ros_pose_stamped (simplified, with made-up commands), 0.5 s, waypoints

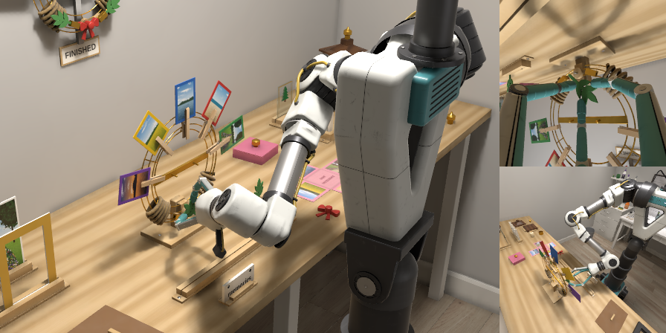R 517 -175 106, 74 -48 -48, 68 50 54, 28, tips 0 -19 198, 20 10 199, -19 9 199. Base. Camera -356 941 938, 49 -75 -46, -83 -56 2
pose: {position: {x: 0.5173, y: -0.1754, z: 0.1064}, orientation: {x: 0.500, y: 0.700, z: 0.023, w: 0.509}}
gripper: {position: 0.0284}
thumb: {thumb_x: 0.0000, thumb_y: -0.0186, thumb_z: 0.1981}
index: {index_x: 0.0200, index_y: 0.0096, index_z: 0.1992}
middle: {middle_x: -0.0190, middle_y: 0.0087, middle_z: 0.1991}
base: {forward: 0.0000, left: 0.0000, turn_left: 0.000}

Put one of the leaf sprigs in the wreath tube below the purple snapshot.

pose: {position: {x: 0.5243, y: -0.1263, z: 0.1082}, orientation: {x: 0.438, y: 0.700, z: -0.051, w: 0.562}}
gripper: {position: 0.0138}
thumb: {thumb_x: 0.0000, thumb_y: -0.0193, thumb_z: 0.1982}
index: {index_x: 0.0144, index_y: 0.0086, index_z: 0.1980}
middle: {middle_x: -0.0133, middle_y: 0.0078, middle_z: 0.1979}
